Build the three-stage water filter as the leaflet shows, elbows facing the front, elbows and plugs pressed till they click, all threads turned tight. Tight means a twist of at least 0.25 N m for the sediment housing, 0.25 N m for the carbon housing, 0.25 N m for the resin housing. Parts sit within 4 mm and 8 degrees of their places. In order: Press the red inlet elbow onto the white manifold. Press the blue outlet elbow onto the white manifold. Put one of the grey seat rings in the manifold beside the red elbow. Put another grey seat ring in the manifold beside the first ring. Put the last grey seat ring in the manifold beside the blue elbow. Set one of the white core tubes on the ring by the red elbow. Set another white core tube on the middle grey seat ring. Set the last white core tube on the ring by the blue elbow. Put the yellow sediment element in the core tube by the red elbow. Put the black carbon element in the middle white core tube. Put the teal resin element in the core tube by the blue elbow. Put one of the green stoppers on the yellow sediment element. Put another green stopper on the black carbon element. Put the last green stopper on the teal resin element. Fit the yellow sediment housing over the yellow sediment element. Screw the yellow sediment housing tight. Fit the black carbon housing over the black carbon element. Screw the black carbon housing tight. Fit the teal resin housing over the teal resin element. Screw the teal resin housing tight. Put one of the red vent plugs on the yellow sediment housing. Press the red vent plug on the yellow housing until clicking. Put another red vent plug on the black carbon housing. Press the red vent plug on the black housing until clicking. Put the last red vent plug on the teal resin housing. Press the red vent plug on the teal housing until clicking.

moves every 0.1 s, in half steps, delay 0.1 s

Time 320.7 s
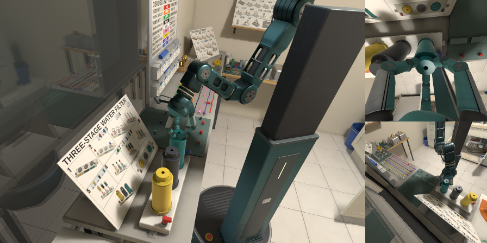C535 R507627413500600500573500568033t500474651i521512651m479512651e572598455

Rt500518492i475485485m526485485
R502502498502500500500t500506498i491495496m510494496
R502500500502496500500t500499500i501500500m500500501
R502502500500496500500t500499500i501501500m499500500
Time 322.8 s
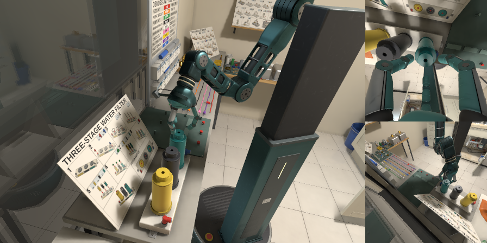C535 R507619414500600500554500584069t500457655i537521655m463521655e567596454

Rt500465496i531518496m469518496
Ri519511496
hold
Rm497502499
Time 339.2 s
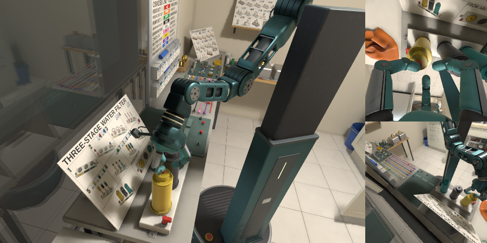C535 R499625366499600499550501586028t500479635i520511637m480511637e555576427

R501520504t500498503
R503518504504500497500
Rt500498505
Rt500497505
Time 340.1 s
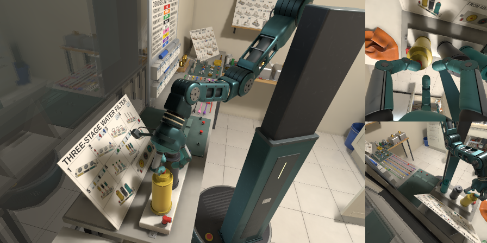C535 R499625366499600499550501586028t500478637i520511637m480511637e555576427

R504438514500496500500
R512424531500492500500t500501499
R525438561500484500500
R533464590502476500500t500501499
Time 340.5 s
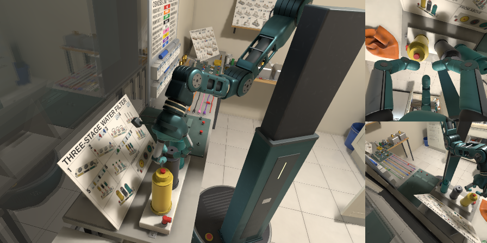C535 R500614369500600499548501588029t500477638i520511637m480511637e555576428

R537494606502472498500
R537514608502474498500
R539532608502474498500
R539540606502476500500
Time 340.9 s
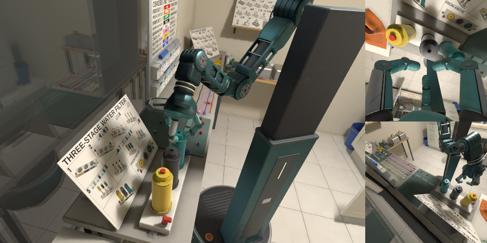C535 R507611388499600499532501595029t500478637i520511637m480511637e559586440

R538546602502476498500
R538550600502478498500
R536552598500480498500
R536552598500482500500
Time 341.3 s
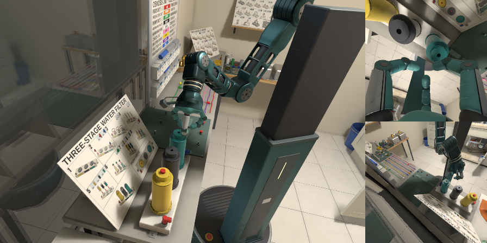C535 R514618407500600500518500598029t500478637i520511637m480511637e568596454

R536550600502484500500
R536550598502486500500
R536552598502488498500
R538552598502488498500
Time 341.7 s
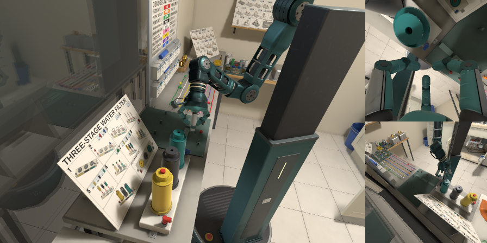C535 R522630430499600500505500600029t500478637i520511637m480511637e580602465

R535552596502490500500
R535554596500494500500
R535556596
R535560594
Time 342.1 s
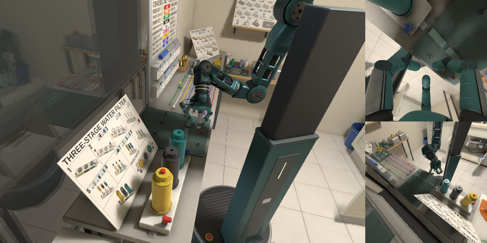C535 R529641450500600500498500600029t500478637i520511637m480511637e591604471

R533564590
R530568587502502500500
R526568575502504500500
R523568562502506500500
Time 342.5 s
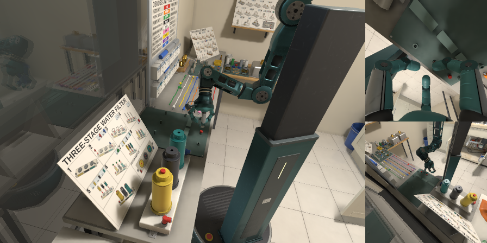C535 R536654468500600499498501600029t500478637i520511637m480511637e599605472

R514562541
R509550523
R503528510
hold
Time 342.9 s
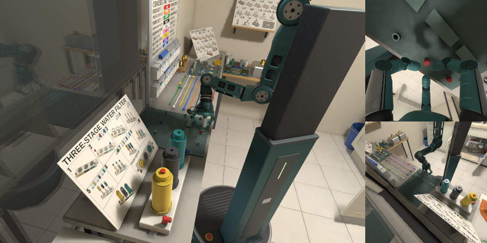C535 R540666478500600499501501600029t500478637i520511637m480511637e601605472

hold
hold
R500514500
R500530500
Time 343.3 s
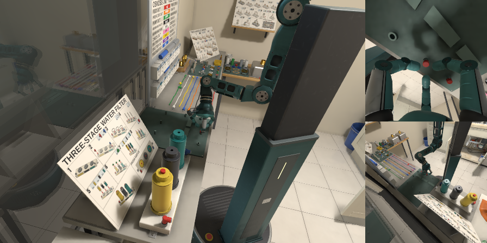C535 R540668478500600500501500600029t500478637i520511637m480511637e601605472

R500534500
R498528500
R498516500
hold
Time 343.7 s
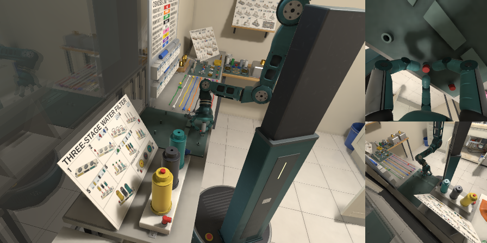C535 R540674478500600500501500600029t500478637i520511637m480511637e600605473

hold
Rt500503500i497498500m502499500
Rt500508500i495497500m507496500
Rt500505500m509495500
Rt500504500i495497500m504497500
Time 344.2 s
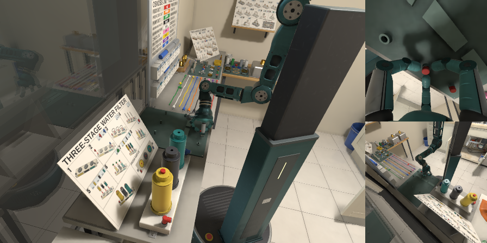C535 R539674478500600500501500600023t500481637i518510637m482510637e600605473

Rt500503500i495497500m504498500
Rt500504500m500500499
Rt500500499i498499498m503498498
Rt500501497i496498496m506497496
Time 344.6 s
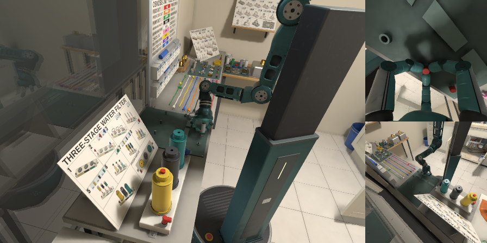C535 R539674478500600500501500600013t500485637i513507638m487507637e600605473

Rt500503496i494497494m508495495
R500496500m507496496
R500492500i495497496
R500484498i495497497
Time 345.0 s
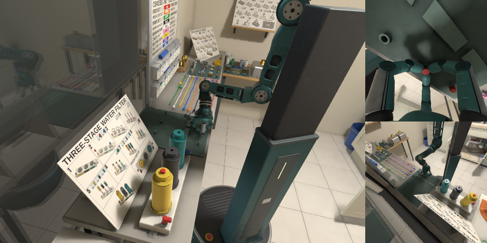C535 R540674478500600500501500600011t500485635i512507635m489507636e600605473

R500480498
R500486500
hold
hold
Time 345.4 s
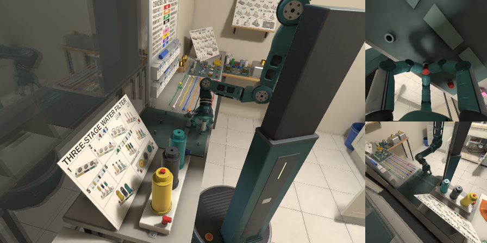C535 R539671478500600500501500600011t500485635i512507636m489507636e601605472

hold
R500484500
R500466498
R496448488
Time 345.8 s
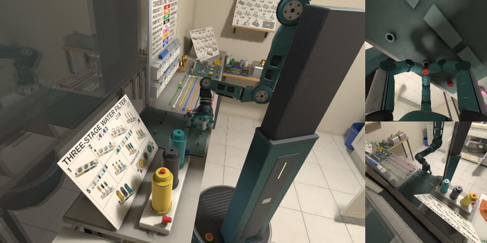C535 R539669478500600500501500600011t500485635i512507636m489507636e601605472

R491436475500496500500
R482428454500492500500
R471428435500490500500
R465430422500492500500i495496496m507495495
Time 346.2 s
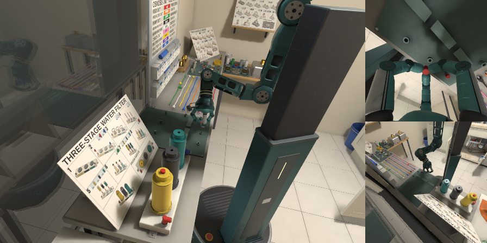C535 R538658473500600500498500600011t500485635i512507636m489507636e600605472

R465434418500492500500m507495495
R464438414500494500500i495496496m506495495
R464440412498496500500m506495495
R464442412498498500500
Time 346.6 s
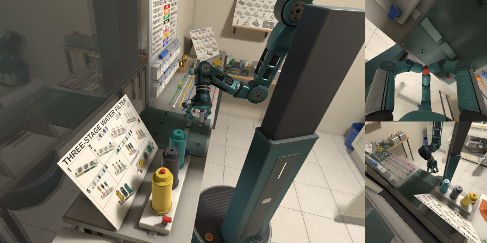C535 R530642454500600501492499600011t500485635i512507635m489506636e593605472

R462444412
R462446410498502500500t500502499i497498498m504497497
R461446408498504500500i497497498m505496497
R462446410498506500500i497497498m504497497
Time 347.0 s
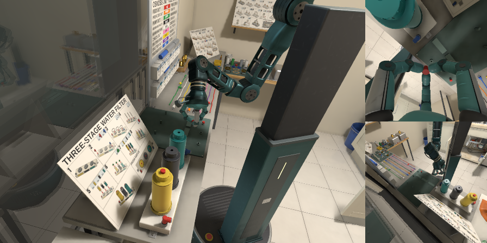C535 R522631436500600501492499600012t500485635i512507635m489506636e580602467

R462446410500508500500i497497498m504496497
R463448408500510500500i497497498m504496497
R463452408498510500500i497497498m504496497
R461456406498512500500i497497498m504496497
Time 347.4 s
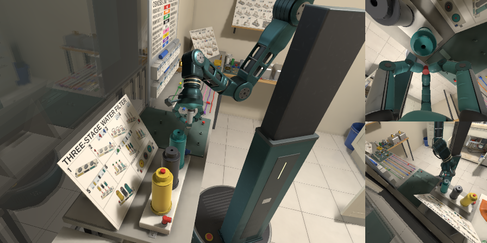C535 R514620417500600501498499600012t500485635i512507636m489506636e568597458

R459462405498514500500i497497498m504496497
R458476401500514500500i497497498m504496497
R461492404500516502500t500503498i496496497m505495495
R467520422498514502500i495496496m506495495
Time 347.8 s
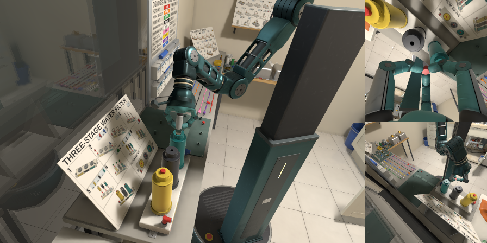C535 R506614397501600501508499600012t500485635i512507636m489506636e558588446

R477542447498510502500t500504498i495495496m506495495
R489550475i495495496m506495495
R495540493i495495497m506495495
R500524502t500503498i496496497m505495496
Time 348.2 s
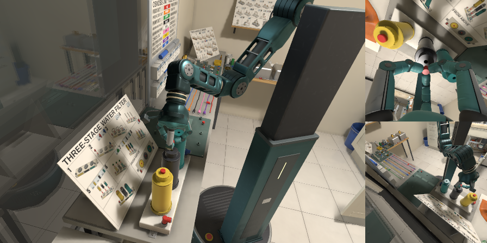C535 R502621387500600501514499599011t500485635i512507635m489506635e555584440

Rt500502499i498497498m504496497
Ri498497498m504496497
Ri498497498m504496497
R500502500i497497498m504496497
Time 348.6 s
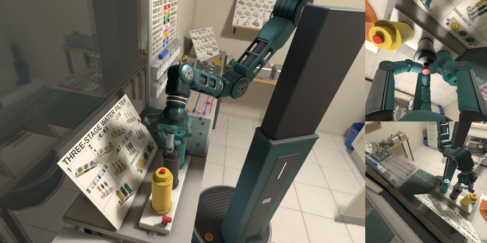C535 R502623388500600500514500599012t500485636i513507636m489506635e556585441

R500506500i497496498m503496497
R502510500i497496498m503496497
R502512502i497496498m504496497
R502510500i497496498m504496497
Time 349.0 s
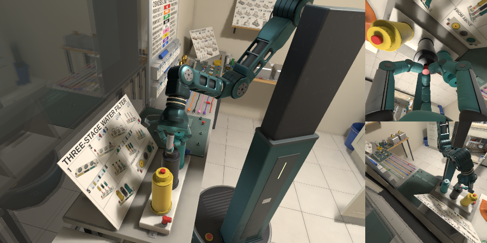C535 R502624388500600500514500599012t500485636i512507636m489507636e557585441

R500510500i497496498m504496497
R500510500i497496498m504496497
Ri498496498m504496497
Rt500503498i497496497m504496497
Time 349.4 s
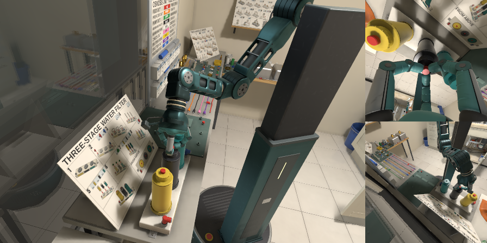C535 R502626388500600500514500599012t500485636i512507636m489506635e557585441

Ri496496497m504495497
Rt500504498i496495496m505495496
Rt500506496i493493494m508493493
Rt500512492i485489487m515489486
R500502500t500517487i478485479m522485478
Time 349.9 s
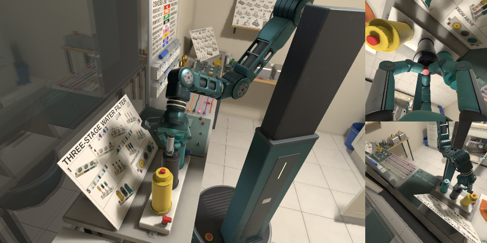C535 R502626388500600500514500599011t500485635i512507635m489506635e557586441

R500508500t500517487i478485478m522485478
R500512500i479486480m521486480
R500518500t500516489i480486481m520487482
R500522500t500515489i480486482m519487483
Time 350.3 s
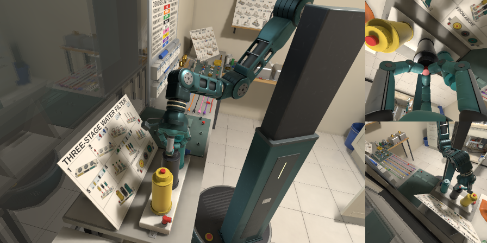C535 R502627388500600500514500599009t500486634i511507634m490506633e557586441

R500526500i481486482m519487483
R500530500i480486482m519487484
R500534502t500516489i479485481m519487484
R502538502t500519486i475486476m524486479
